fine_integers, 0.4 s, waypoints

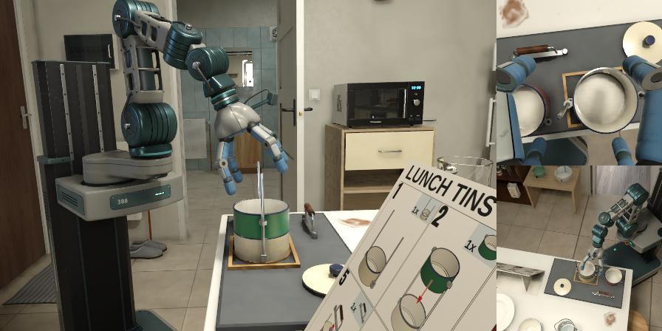R 524 154 184, 30 26 -92, -1 -96 -27, 146, tips 0 -83 157, 83 0 157, 0 82 158, -82 0 158. Camera 1129 -414 349, -73 66 -18, 67 74 -3
52417,15446,18351,-28389,711,-4282,14620,0,-8287,15746,8269,0,15746,0,8233,15773,-8237,0,15766

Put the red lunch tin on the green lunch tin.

44023,22394,19114,-28141,3766,-4858,14618,0,-8217,15747,8295,0,15748,0,8244,15774,-8249,0,15766
